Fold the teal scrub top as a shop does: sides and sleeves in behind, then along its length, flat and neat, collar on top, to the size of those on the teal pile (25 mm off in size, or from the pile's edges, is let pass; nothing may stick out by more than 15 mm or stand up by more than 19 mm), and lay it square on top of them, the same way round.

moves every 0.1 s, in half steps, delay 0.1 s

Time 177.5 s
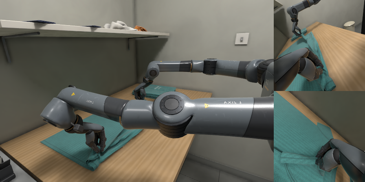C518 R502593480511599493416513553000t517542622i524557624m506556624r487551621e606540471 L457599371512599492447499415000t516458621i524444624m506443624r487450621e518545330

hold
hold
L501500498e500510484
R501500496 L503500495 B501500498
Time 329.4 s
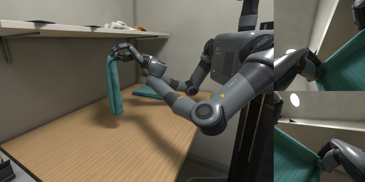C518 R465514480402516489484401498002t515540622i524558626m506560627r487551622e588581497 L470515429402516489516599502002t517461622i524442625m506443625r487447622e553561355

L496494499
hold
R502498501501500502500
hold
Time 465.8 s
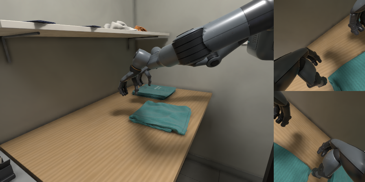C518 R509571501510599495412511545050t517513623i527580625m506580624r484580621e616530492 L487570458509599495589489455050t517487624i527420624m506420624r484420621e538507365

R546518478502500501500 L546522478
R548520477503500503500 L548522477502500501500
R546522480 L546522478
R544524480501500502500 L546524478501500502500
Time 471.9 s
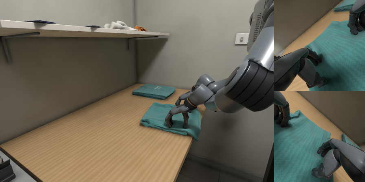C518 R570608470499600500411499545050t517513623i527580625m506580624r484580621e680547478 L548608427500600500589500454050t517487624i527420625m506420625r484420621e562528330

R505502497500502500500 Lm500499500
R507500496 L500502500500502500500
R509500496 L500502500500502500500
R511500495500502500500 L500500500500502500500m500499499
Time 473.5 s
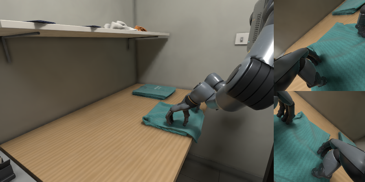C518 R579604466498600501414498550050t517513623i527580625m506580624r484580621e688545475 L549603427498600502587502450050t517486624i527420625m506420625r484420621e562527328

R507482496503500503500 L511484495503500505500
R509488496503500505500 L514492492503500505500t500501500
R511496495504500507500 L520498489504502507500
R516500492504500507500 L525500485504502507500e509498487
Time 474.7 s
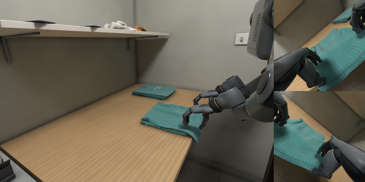C518 R594601458482598511417479551050t517513623i527579625m506580624r484580621e704537470 L567601416482598511583521449051t517487624i527420625m506420625r484420621e572526317

R527504485503502505500 L528504482503502505500
R514502492 L516502492
hold
hold
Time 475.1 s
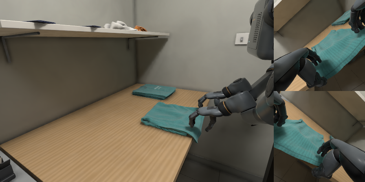C518 R599602455479597513418475552050t517513623i527579625m506580624r484580621e708534468 L572602413479597514582525449051t517487624i527420625m506420625r484420621e575526315

hold
hold
R500504500501500502500 L502504499501500504500
R500510500502500506500 L502510499503500505500
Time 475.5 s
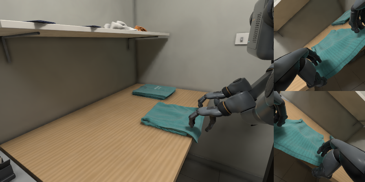C518 R599602455479597513418475552050t517513623i527579625m506580624r484580621e708534468 L572602413479597514582525449051t517487624i527420625m506420625r484420621e575526315

R499514502504500507500 L503516497504500509500
R499518502506500507500 L503518497507500511500
R498520501506500509500 L503522497507500513500
R498520501505500511500 L503522497507500513500
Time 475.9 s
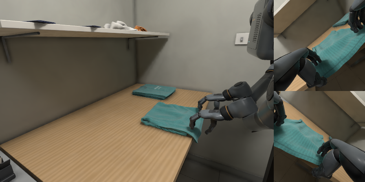C518 R598605456474595517419469551050t517513623i527579625m506580624r484580621e707534469 L572605412472594518580533450051t517487624i527420625m506420625r484420621e576528316

R498520501505500511500 L505522497509500512500
R498522501506498509500 L506522498509500512500
R496520501506498509500 L504522499507500513500
R497518503504500509500 L503520497507500511500
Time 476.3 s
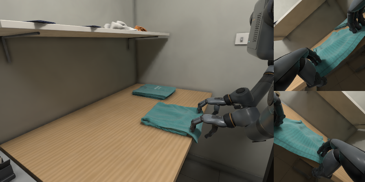C518 R597610456467592521422461548050t517513623i527579625m506580624r484580621e705536470 L573610412463590523576543452051t517487624i527420625m506420625r484420621e579531318

R499516502504502507500 L503518497506500509500
R500512500503500505500 L504512499504500507500
R500508500 L502506499
hold
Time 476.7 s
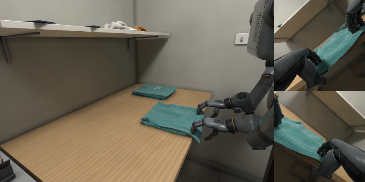C518 R597612456462590524424456547050t517513623i527579625m506580624r484580621e702537471 L573613412458587527573550454051t517487624i527420625m506420625r484420621e581534320

R500500500
hold
Lm500501499
R500504500 L500502500
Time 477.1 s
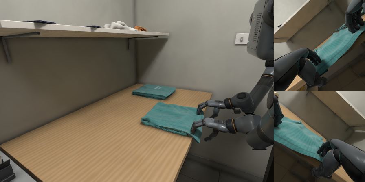C518 R597612456462590523424456547050t517513623i527579625m506580624r484580621e702537472 L573613412458587527573550454051t517487624i527420625m506419625r484420621e581534320

R500508500 L500506500
R500508500
hold
Ri500501500 L500502500500500500500i500501500
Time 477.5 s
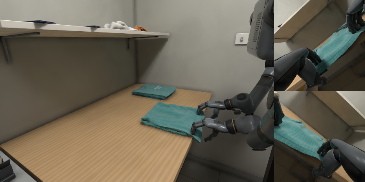C518 R597614456462590524424456547050t517513623i527579625m506580624r484580621e701538471 L573614412458586527573550454051t517487624i527420625m506419624r484420621e581535321

Lm500502500
hold
Lm500502501
hold
R503502497 L499502498
R507502496 Lm500502500
R511502493i500499500 L497502497i500501500
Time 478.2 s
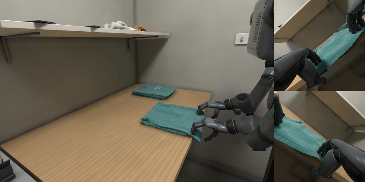C518 R597614456462590524424456547051t517513623i527581625m506580624r484580621e702538471 L573614412457586527573551454051t517487624i527420625m506419625r484420621e582535321

R511500493
R513500493 L497502497
R511500493 Li500501500m500502500
R509502494 L497502497
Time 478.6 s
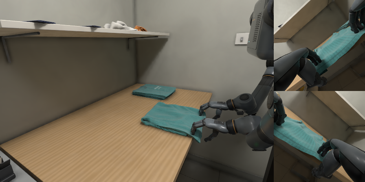C518 R600614455462590524424456547051t517513623i527581625m506581625r484580621e703537471 L573614411457586527573551454051t517487624i527420625m506420625r484420621e581534320

R505502497i500498500 Lm500503500
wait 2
Lm500502499
hold
Rt500501500 Lt500499500i500501500m500503499
R498498501t500505500i499495500m500495500r500495500 Lt500495500i500505500m500505500r500505500
R496498501 L498500501
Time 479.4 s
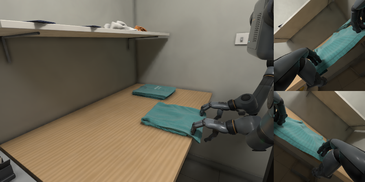C518 R601614454462590524424456547050t517514623i527580625m506580625r484580621e703537471 L573614411457586527573551454050t517487624i526421625m506420624r484420621e581534320

R495498503t500505500i500495500m500495500r500495500 L496498501t500495500i500505500r500505500
R495498503t500504500i499494500m500495500r500495500 L494498502499500498500t500496500i500505500m500505500r500505500
R495496503t500504500m500495500r500495500 L494498502499500496500t500496500i500505500m500505500r500505500
R493496504i499494500m500495500r500495500 L494498502497500497500t500496500i500505500m500505500r500505500
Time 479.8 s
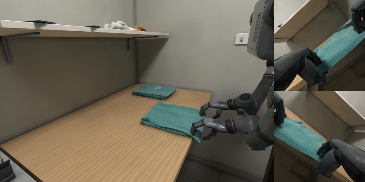C518 R600613455462590523424456547038t517519624i526574625m506574625r485573621e703537471 L572613411458587527573550454039t517481624i526426625m506425624r485427621e581534320

R493498504t500504500i499494500m500495500r500495500 L493498504t500496500i499506500m500505500r500505500
R495498503t500504500i499494500m500495500r500495500 L493498504499500496500t500496500i499506500m500505500r500505500
R495496503499500498500t500504500i499493500m500495500r500495500 L492498502499500496500t500496500i499506500m500505500r500505500
R495498503t500504500i499493499m500495500r500495500 L492498502t500496500i499506500m500505500r500505500e490498503
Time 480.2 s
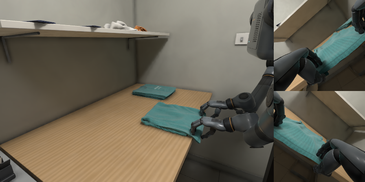C518 R599612455463590523424456547028t517524624i525568625m506568625r486567621e703537471 L571612412460588526574548453029t517476624i525432625m506430624r486433621e580533320

R495498503t500504500i499493499m500495500r500495500 L493498504498500499500t500496500i499507500m500505500r500505500
R495498503t500504500i499493500m500495500r500495500 L493498504497500497500t500496500i499507499m500505500r500505500
R495496503t500504500m500495500r500495500 L494498502t500495500i499507499m500505500r500505500
R495496503t500505500i499494500m500495500r500495500 L494498502t500495500i499507499m500505500r500505500
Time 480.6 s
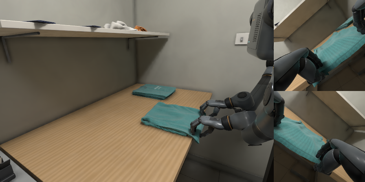C518 R598612456463590523424456547017t517528624i525560625m506562625r486561621e703537471 L570611413461589525575546453019t517472624i525438625m506436624r486439621e578532320

R497498503t500505500i499492499m500495500r500495500 L494498502497500497500t500495500m500505500r500505500
R497498503t500505500i499493499m500495500r500495500 L496498501t500494500i499506500m500505500r500505500
R498496501t500505500i499493499m500494500r500495500 L498498501t500494500i499506500m500505500r500505500
R500496500498500499500t500505500i499494499m500494500r500495500 L498496501499498498500t500493500i499507500m500506500r500505500
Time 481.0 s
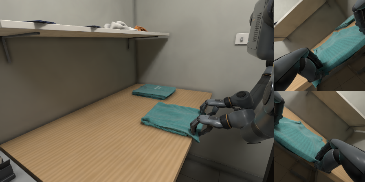C518 R597611457463590523424456548005t517533624i524553625m506556625r487555621e703537471 L569610413462590524576545452010t517468624i524443626m506441625r487445621e578532319

R500496500t500506500m500494500r500495500 L498494501499498496500t500492499i499509498m500506499r500506500
R500494500t500506500m500493499r500494500 L498494501t500492499m500506499r500505500
R500494500t500508499 L498494501m500506500
Rt501512496i499493497m500495497 Lt500496499i500503499m500505500
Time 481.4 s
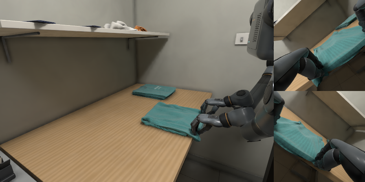C518 R597610457464591522423458548000t517536625i524551625m506551626r487549621e703537471 L569609413464590523577543452002t517465625i524447626m506446625r487451621e578531319

Rt503528489i499483493m500490495 Lm500506499
Rt506540479i498475488m500486492 Lt502478492i499512495m500506496
Rt506542476i498474486m500486492 Lt504463484i498521491m500509494
R500500500 Lt507454475i498526487m500512492
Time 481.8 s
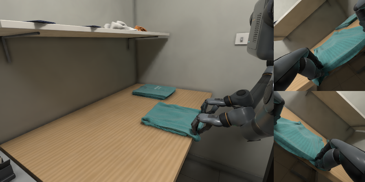C518 R597610457464590522423457548000t516538624i524550625m506549625r487547621e704537471 L569609413464590523577543453000t517464625i524447625m506448625r487452621e577531319

hold
Rm500486492 Lt507457476i498527486
R497492505502502499500t509539478 L499496502498502499500
R495484503500502500500 L497490503i498528486
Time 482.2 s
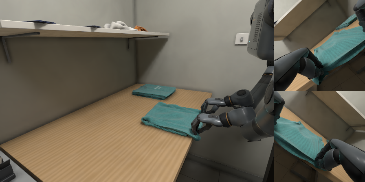C518 R597609456464590523423457548000t514542623i524548624m506551626r487547621e704537471 L569609413464590523577543452000t516461624i524446626m506447626r487452621e577531319

R495480503 L496484501500502500500
R497476503 L496478501502500501500
R497474503 L494474502
R495472503502500501500 L495472503
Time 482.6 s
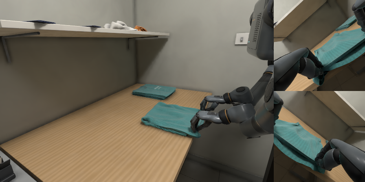C518 R596605457464590523424457549000t514542623i524548624m506551626r487547621e705536471 L568605414464590524576543452000t515460624i524446626m506446626r487452621e577530317

R493472506 L493472504
R493474506 L493472504501500502500e489490497
R495474503 L495474503
R495476503 L497476503
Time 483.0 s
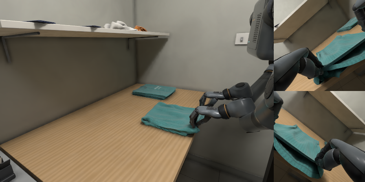C518 R594599458463590523424457548000t514542623i524548624m506551626r487547621e706535471 L567599415463590524576544452000t515460624i524446626m506446626r487452621e575527316

R497478503501500502500 L497478503
R497482503 L496482501
R499490502 L496490501
R498496501
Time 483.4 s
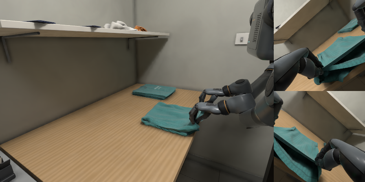C518 R593594459463590523424456548000t514542623i524548624m506551626r487547621e707534471 L566595415463590524576544452000t515460624i524446626m506446626r487452621e574526315

hold
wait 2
R503506497 L504504499
R509510496 L505510497
R513514493 L507514496
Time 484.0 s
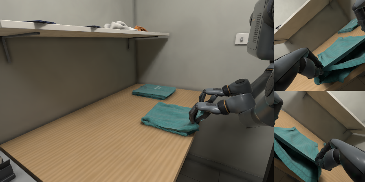C518 R594595458463590523424456548000t514542623i524548624m506551626r487547621e707534471 L566595415463590524576544452000t515460624i524446626m506446626r487452621e574526315

R514518492 L509518496
R514522490 L509520494
R514522490 L509522494
R516522490 L509522494
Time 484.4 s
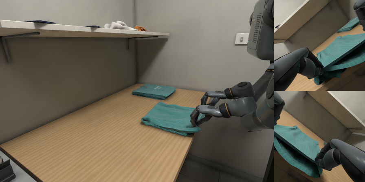C518 R596599457463590523424456548000t514542623i524548624m506551626r487547621e708534471 L568598414463590524576544452000t515460624i524446626m506446626r487452621e576527315

R516524492 L509522496
R514524492 L507524496
R512524491501500502500 L507524496501500502500
R512522491 L505522497501500504500e503510510
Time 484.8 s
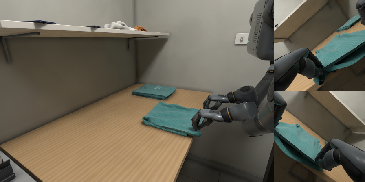C518 R600604455463590524424456548000t514542623i524548624m506551626r487547621e707534471 L570603413463590524576544452000t515460624i524446626m506446626r487452621e577529316

R513522493502498501500 L505520497503500503500e501508510
R511518493503498503500 L503516497
R509516496 L501514498501500502500
L502508499
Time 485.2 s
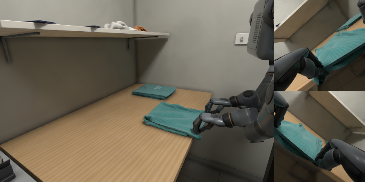C518 R602608453460588525425453547000t514542623i524548624m506551626r487547621e706534471 L571608412461589525575546453000t515460624i524446626m506446626r487452621e578531318

R502502499
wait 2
R502502499t508535481i498479489m500487493r500502500
R504502499t505516492i500496497m500501497r499512501
R504502501t503487501i502519502m500518500r498522501
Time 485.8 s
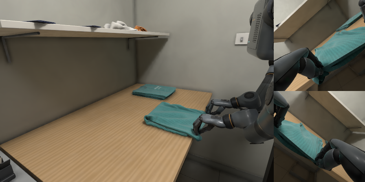C518 R603609453460588525425453547000t514542623i524548624m506551626r487547621e706535471 L571609412461588525575547453000t515460624i524446626m506446626r487452621e578531318

Rt503472501i503532502m500524500r497531501
Rt504467501i503528500m500520499r498521499
R501498502t501479500i502518498m500515499r499512499
Rt500493500i501506499
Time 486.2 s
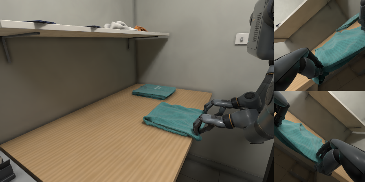C518 R603610453460588525425453547037t517520624i526575626m506573625r485576622e706534471 L571609412460588525575547453000t515460624i524446626m506446626r487452621e578531318

R501500502i500501500m500504500
R501500502499502498500
hold
R501498502498500499500
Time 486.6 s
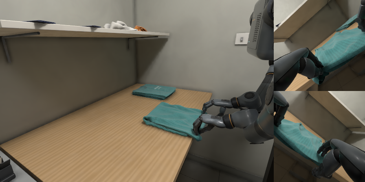C518 R604610453461589525425454547051t517513624i527580625m506580624r484580621e706534471 L571609412461588525575547453000t515460624i524446626m506446626r487452621e578531318

hold
R502500501499500498500
R501500502499500498500
R501498502499500498500
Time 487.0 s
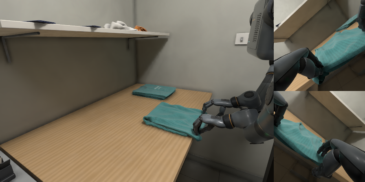C518 R604609454462589524424455548051t517513624i527580625m506580624r484580621e707534471 L571609412461588525575547453000t515460624i524446626m506446626r487452621e578531318

hold
hold
hold
R500502500501500502500
R500504500503500505500
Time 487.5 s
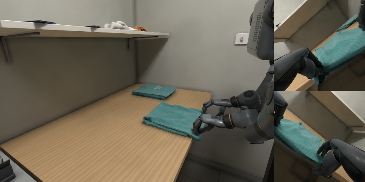C518 R604609454463590524424456548051t517513624i527580625m506580624r484580621e707534471 L571609412461588525575547453000t515460624i524446626m506446626r487452621e578531318

R499506498504500507500
R499508498504500507500
R500510500504500509500
R500510500507500511500
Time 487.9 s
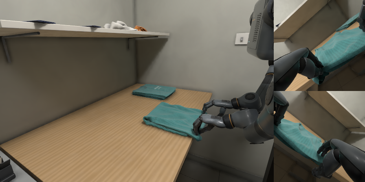C518 R604610454459587526426451546051t517513624i527580625m506580624r484580621e706535472 L571609412461588525575547453000t515460624i524446626m506446626r487452621e578531318

R498512501506500509500
R496512501506500509500
R493512504504500509500
R493512506504500509500
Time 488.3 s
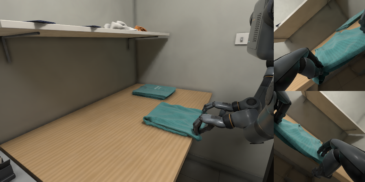C518 R603613454452583530430444544051t517513624i527580625m506580624r484580621e703537472 L571609412461588525575547453000t515460624i524446626m506446626r487452621e578531318

R491512506504500507500
R491510504503500505500
hold
R498502501
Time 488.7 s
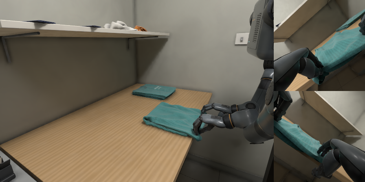C518 R601615456448579533434438542051t517513624i527580625m506580624r484580621e699539472 L571609412461588525575547453000t515460624i524446626m506446626r487452621e578531318

hold
hold
R499500502t500505500i500495500m500496500r500495500
R497498503t500506500m500495500
R495496503i500495500m500495500r500495500
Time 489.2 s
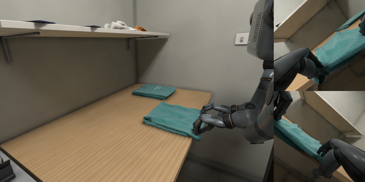C518 R601615456448579533434438542047t517515624i526578625m506579624r485578621e699539472 L571609412460588525575547453000t515460624i524446626m506446626r487452621e578531318

R495496503t500504500i499495500m500495500r501494500
R495496503t500504500i499495500m500495500r501494500
R495496503t500504500i499495500m500495500r501494500
R495496503499500498500t500504500i499494500m500495500r501494499
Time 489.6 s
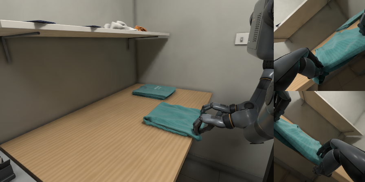C518 R600614456448579533434438542035t517521624i526572625m506572624r485571621e699539473 L571609412461588525575547453000t515460624i524446626m506446626r487452621e578531318

R495494503499500496500t500505500i499494500m500495500r501494499
R497494503497500495500t500505500i499494500m500495500r501494500
R495494505496500493500t500505500i499494500m500495500
R495494505494500491500t500505500i499494500m500495500r500495500
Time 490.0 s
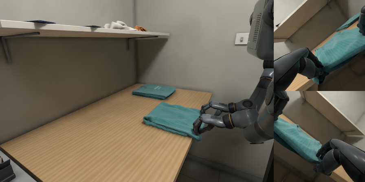C518 R599613457450581531432441543023t517526624i525565625m506566624r486564621e700539473 L571609412461588525575547453000t515460624i524446626m506446626r487452621e578531318

R495494503493500489500t500505499i499493499m500495500r501494500
R495492503493500487500t500505499i499493499m500495500
R495492503493500487500t500505500i499494500m500495500r500495500
R495494503496500491500i500495500m500495500r501494500
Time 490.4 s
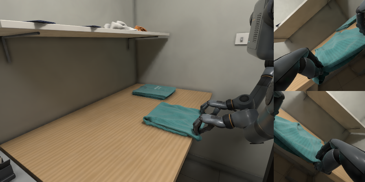C518 R598612458457586527427449546011t517531623i524557625m506560625r486558621e702537473 L571609412461588525575547453000t515460624i524446626m506446626r487452621e578531318

R496494501497500497500t500504500i500495500m500495500r501494500
R500494500498500499500t500505500i499494499m500495500r501494500
R501494502t500506500i499494499m500495500r501494499
R501492502t500506500i499494499m500494500
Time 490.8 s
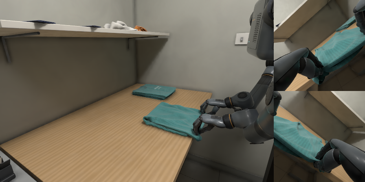C518 R597610458460588525425453547003t517534624i524553625m506555625r487551621e703537472 L571609412461588525575547453000t515460624i524446626m506446626r487452621e578531318

R500490500m500494499
Rt500505499i500497499
Rt502521493i499489496m500494497
Rt505536484i498481491m500489494
Rt507546475i498475487m500486492
R500498500
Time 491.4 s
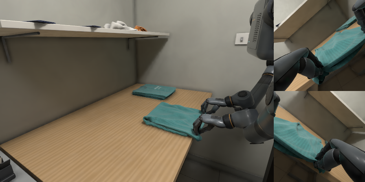C518 R597609458460588525425453547000t516535625i524550625m506552626r487547620e704536472 L571609412461588525575547453000t515460624i524446626m506446626r487452621e578531318

R498494501500498500500 L498496501500496500500
R499488502500494500500 L496488501500494500500
R499480502 L497482503
R499478502 L495478503
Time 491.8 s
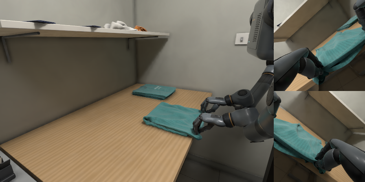C518 R597607458459588524424453545000t515537624i524550625m506552626r487547620e704535473 L570607412460588524576547455000t515460624i524446626m506446626r487452621e579532318

R497476503499502498500 L495476503
R497474503 L493474504500502500500
R496472501 L493472504
R496474501500502500500 L493472504499502498500
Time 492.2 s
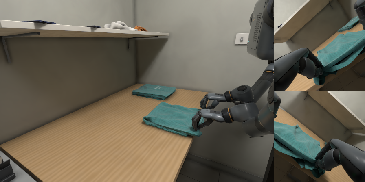C518 R596601459460589524424454546000t515537624i524550625m506552626r487547620e706534473 L569602413460588524576547454000t515460624i524446626m506446626r487452621e578530317

R497474503 L495474505
R497476503500502500500 L495476503500502500500
R497478503 L495480503e487490497
R496482501499502498500 L495482503
